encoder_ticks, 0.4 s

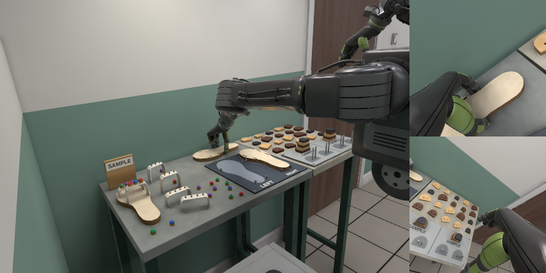R joints 121 68 -79 122 -89 96 -127, 395 -272 350, 0 0 -100, 100 0 0, 96, tips 15 -12 123, 21 106 124, 4 106 125, -13 107 122, -28 104 102. L joints 86 20 -111 55 67 -46 61, 690 168 12, 0 -1 -100, -99 -14 1, 51, tips 15 -14 125, 23 -80 125, 6 -81 125, -10 -40 59, -21 -40 54. Torso joints 381. Camera -267 688 424, 86 -40 -30, -44 -90 -7
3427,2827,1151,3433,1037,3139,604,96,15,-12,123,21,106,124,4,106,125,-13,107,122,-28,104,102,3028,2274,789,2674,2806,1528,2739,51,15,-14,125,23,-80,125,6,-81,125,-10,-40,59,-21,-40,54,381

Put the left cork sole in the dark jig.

3427,2827,1152,3433,1037,3140,605,96,15,-12,123,21,106,124,4,106,125,-13,107,122,-28,104,102,3085,2352,781,2803,2832,1536,2678,36,19,-59,109,21,-55,120,5,-57,118,-10,-41,57,-21,-41,52,381
